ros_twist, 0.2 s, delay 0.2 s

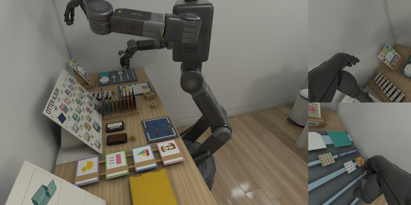R 467 -353 860, 0 0 -100, 79 -61 0, 8, tips 18 31 106, 18 64 108, 6 43 74, -10 40 66, -22 39 59. L 562 -6 1268, 1 -5 -100, -100 6 -1, 96, tips 15 12 123, 21 -106 124, 4 -106 125, -13 -107 122, -28 -104 102. Base. Camera 30 987 1419, 14 -83 -54, -99 -13 -5

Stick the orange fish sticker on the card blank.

right_twist: {linear: {x: 0.028, y: -0.082, z: -0.021}, angular: {x: -0.15, y: 0.10, z: 0.83}}
right_gripper: {position: 0.008}
right_thumb: {thumb_x: 0.000, thumb_y: 0.000, thumb_z: 0.000}
right_index: {index_x: 0.000, index_y: 0.000, index_z: 0.000}
right_middle: {middle_x: 0.000, middle_y: 0.000, middle_z: 0.000}
right_ring: {ring_x: 0.000, ring_y: 0.000, ring_z: 0.000}
right_little: {little_x: 0.000, little_y: 0.000, little_z: 0.000}
left_twist: {linear: {x: 0.000, y: -0.002, z: 0.000}, angular: {x: 0.00, y: 0.00, z: 0.00}}
left_gripper: {position: 0.096}
left_thumb: {thumb_x: 0.000, thumb_y: 0.000, thumb_z: 0.000}
left_index: {index_x: 0.000, index_y: 0.000, index_z: 0.000}
left_middle: {middle_x: 0.000, middle_y: 0.000, middle_z: 0.000}
left_ring: {ring_x: 0.000, ring_y: 0.000, ring_z: 0.000}
left_little: {little_x: 0.000, little_y: 0.000, little_z: 0.000}
cmd_vel: {linear: {x: 0.000, y: 0.000}, angular: {z: 0.00}}
